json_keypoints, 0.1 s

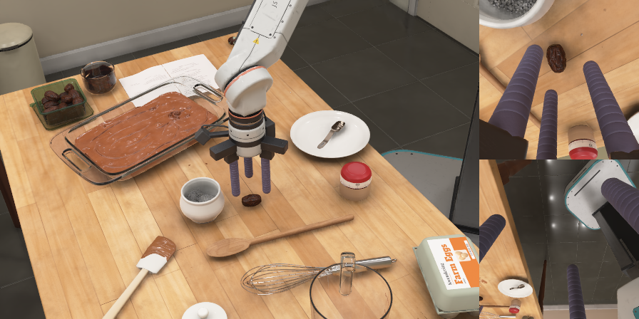R 433 41 252, 0 0 -100, 0 -100 0, 116. L 350 824 51, -1 0 -100, 42 -91 0, 53. Camera -8 1716 892, 30 -72 -63, -94 -35 -5
{"right": {"points": [433.4, 41.1, 371.6, 433.1, 108.9, 251.5, 433.1, -27.1, 251.7]}, "left": {"points": [350.2, 824.1, 171.3, 364.9, 790.9, 51.2, 334.2, 857.4, 51.4]}}

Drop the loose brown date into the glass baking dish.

{"right": {"points": [433.6, 40.9, 371.6, 433.4, 108.9, 251.6, 433.4, -27.1, 251.6]}, "left": {"points": [349.8, 824.0, 148.5, 365.2, 791.0, 28.4, 333.3, 857.0, 28.6]}}
